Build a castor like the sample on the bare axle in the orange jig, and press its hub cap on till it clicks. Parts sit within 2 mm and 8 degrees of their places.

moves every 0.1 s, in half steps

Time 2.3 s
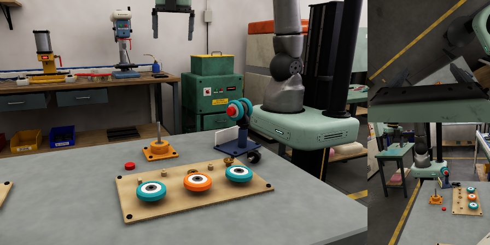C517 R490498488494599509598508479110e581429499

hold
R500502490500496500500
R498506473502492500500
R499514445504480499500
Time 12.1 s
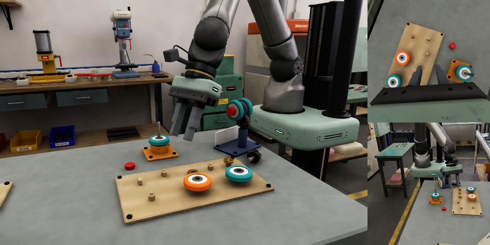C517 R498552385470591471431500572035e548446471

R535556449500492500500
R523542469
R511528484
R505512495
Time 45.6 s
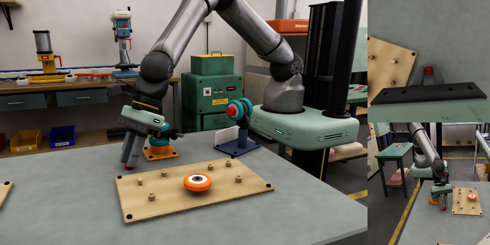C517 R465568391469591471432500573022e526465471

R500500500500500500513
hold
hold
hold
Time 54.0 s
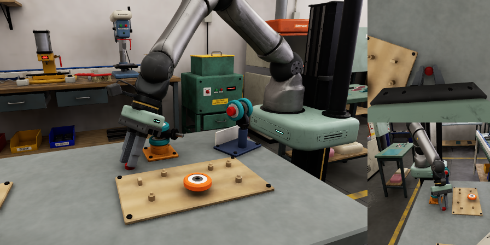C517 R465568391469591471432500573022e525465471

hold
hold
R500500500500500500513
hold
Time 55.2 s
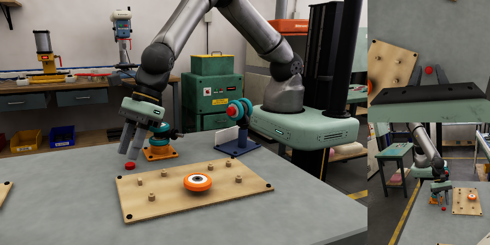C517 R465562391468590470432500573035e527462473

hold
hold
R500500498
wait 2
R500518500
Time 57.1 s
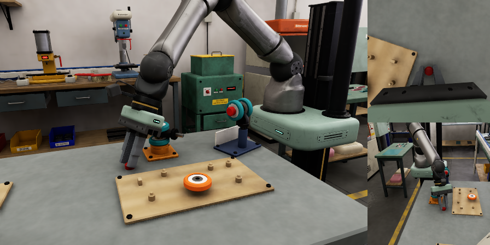C517 R465568391469591472432500573022e525465471

hold
R500500500500500500513
hold
hold
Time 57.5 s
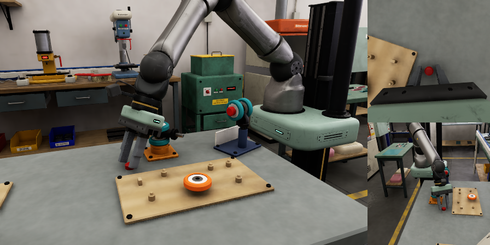C517 R465568391469591472432500573035e525466471

hold
hold
R500492502498502502500
R500480502495502503500
R500472502
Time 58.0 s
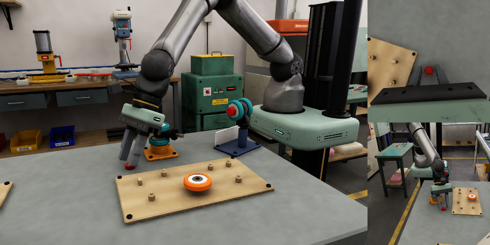C517 R465565391468590470432500574035e527463472

R500470500
R500478500
hold
hold
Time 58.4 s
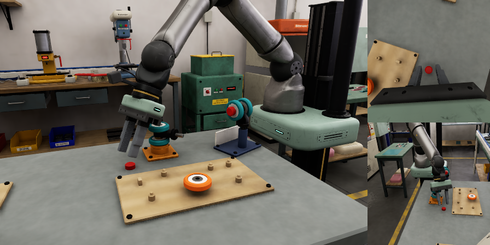C517 R465561392468590470432500574035e527462473

R498510498507500493500
R498520498512500486500
R500530498515500484500
R502530500512500488500
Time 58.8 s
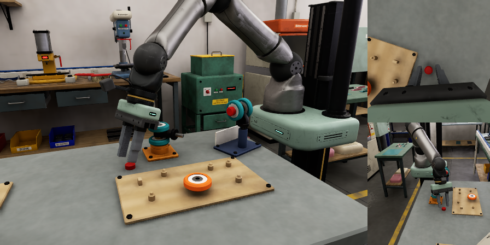C517 R465565391475594477432500574035e523468472

R502526500507500493500
R500518500
R500508500
hold
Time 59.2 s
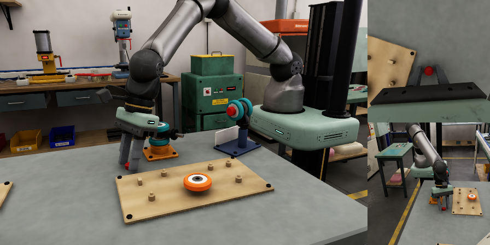C517 R465569391478596480432500574035e521471470

hold
R500500500500500500478
hold
hold
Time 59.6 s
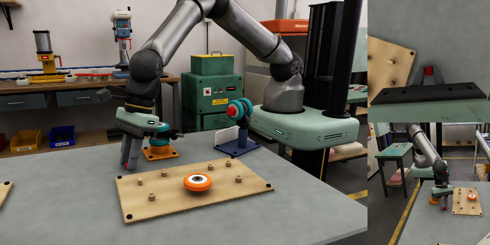C517 R465569391478596480432500574023e521471470

hold
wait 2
R500482500
R502460502500502500500
R508434513500506500500
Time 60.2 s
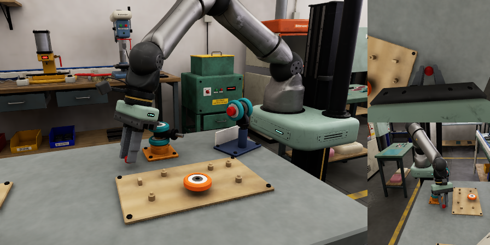C517 R465563392478596480433500574023e522469471

R518418525500512500500
R531418544500516500500
R541430558500516500500
R548448567500514498500
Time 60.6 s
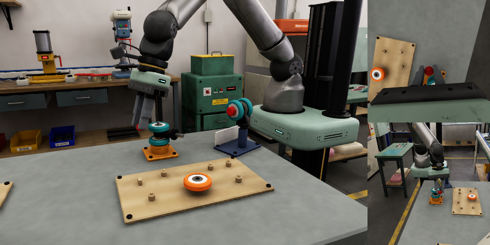C517 R473547402475595482442500581023e533455479

R550466567500512498500
R538490551
R523506530502504498500
R508508513
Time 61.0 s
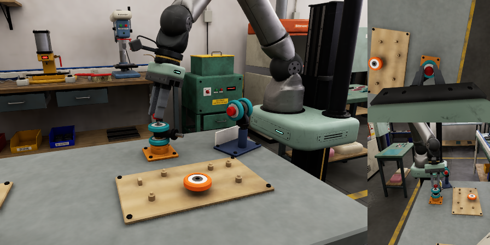C517 R481545411476596484446500584023e541446485

R501502504500500500500
hold
hold
R500504500
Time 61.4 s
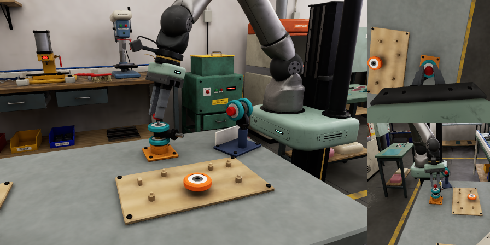C517 R481545411475596484446500584023e542446485

R502510500
R502512498
R500512498
R500512500
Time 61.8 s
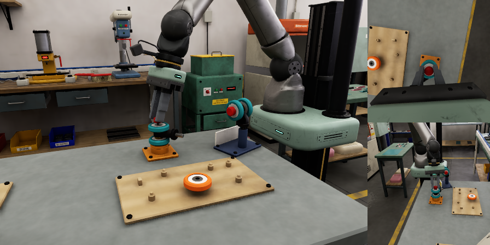C517 R481548411475596484446500584023e541446485

R500512500
R500510500500500502500
R500512500
R500514500
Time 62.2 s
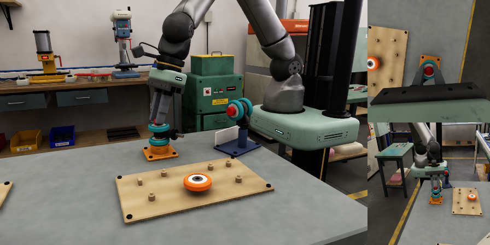C517 R481548411474595484446500584023e541446484

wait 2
R500506500
R500502500
R500496500
R500492500
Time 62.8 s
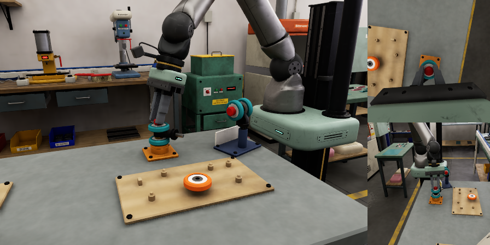C517 R481548411475595484446500584023e541447485

hold
hold
R500498500
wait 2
R500504500
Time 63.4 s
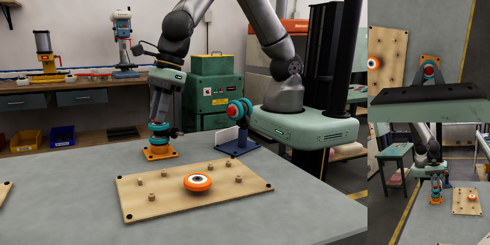C517 R481547411475595484446500584023e541446485

R500508500500500500518
hold
hold
hold
R500498500
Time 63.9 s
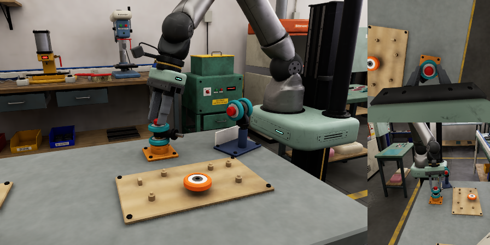C517 R481548411475595484446500584041e541447484

R500486500
R500468500
R504440503
R507422505
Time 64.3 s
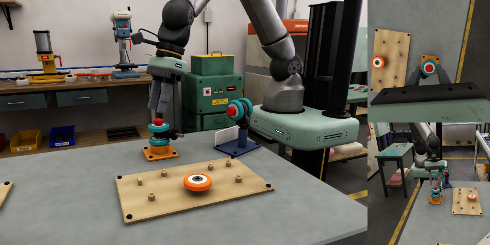C517 R481539412474595484446500584041e544444486

R518424513
R529438519
R531462521
R523486518
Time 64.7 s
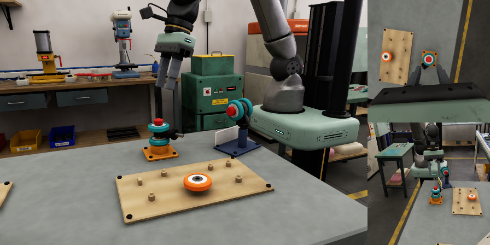C517 R487527415474595484446500584041e553438491

R513500508
hold
hold
R500500500
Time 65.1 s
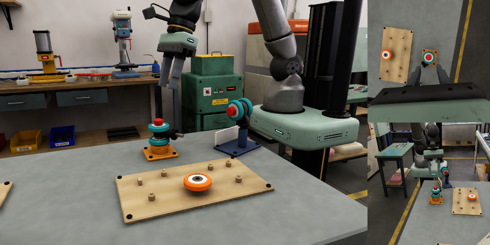C517 R488527416475595484446500584041e555438492

hold
hold
hold
hold
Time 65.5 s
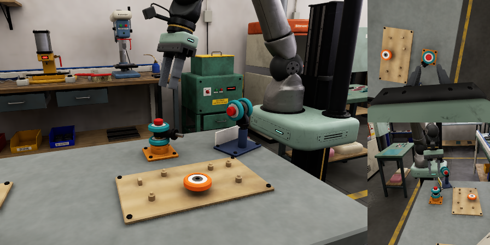C517 R488527416475595484446500584041e555437492

done
